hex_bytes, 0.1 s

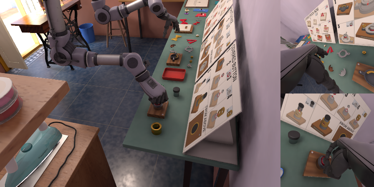R 19 645 683, 0 100 0, 80 0 -60, 0, tips 15 35 108, 21 53 109, 5 44 63, -12 42 56, -28 39 51. L 140 563 1226, 0 100 0, -79 0 -62, 96, tips 15 12 123, 26 -105 124, 5 -106 125, -16 -106 122, -40 -102 103. Base. Camera 696, -6 65 76, 100 10 0

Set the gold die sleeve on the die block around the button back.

800800800800800800F2280C81480080080080080080D80E8007F380D80080080D800800800800800800000800800800800800800800800800800800800800800800800800800
